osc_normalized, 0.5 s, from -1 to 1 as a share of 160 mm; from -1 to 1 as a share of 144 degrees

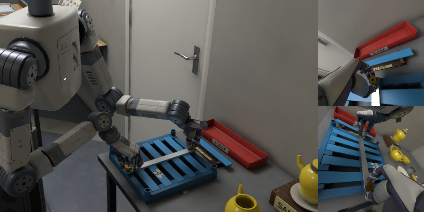R 309 54 819, -1 1 -100, 99 12 -1, 29, tips 15 24 124, 24 69 126, 7 69 125, -10 41 66, -21 39 59. L 531 249 820, 1 -1 -100, -44 -90 1, 20, tips 15 -27 124, 24 -63 126, 6 -61 125, -10 -43 56, -22 -42 51. Base. Camera 569 -1024 1663, -13 88 -47, 98 17 5

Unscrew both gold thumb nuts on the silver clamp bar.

[-0.006, -0.002, 0.007, 0.000, -0.001, -0.162, 0.84, 0.009, 0.074, -0.020, -0.007, -0.051, -0.011, -0.004, -0.037, -0.011, 0.000, 0.000, -0.006, 0.000, 0.000, -0.006, -0.002, -0.003, 0.002, 0.001, 0.003, 0.160, 0.44, -0.036, 0.127, 0.026, 0.009, -0.091, 0.019, -0.002, -0.057, 0.013, 0.000, 0.000, 0.000, 0.000, 0.000, 0.000, 0.000, 0.000, 0.000]
